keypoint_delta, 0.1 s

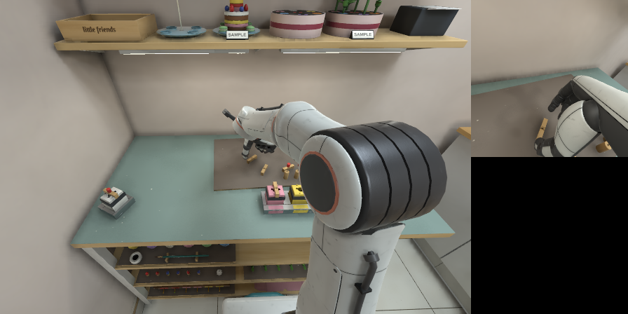R 77 552 671, -19 96 21, 72 -1 69, 43, tips 21 22 177, 21 111 178, 9 62 105, -14 57 94, -30 55 84. Base. Camera 621, 0 66 75, 100 0 0

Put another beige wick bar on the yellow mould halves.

R502516500501500502494500497t500500500i500500500m500500500r500500500l500500499 B500500500
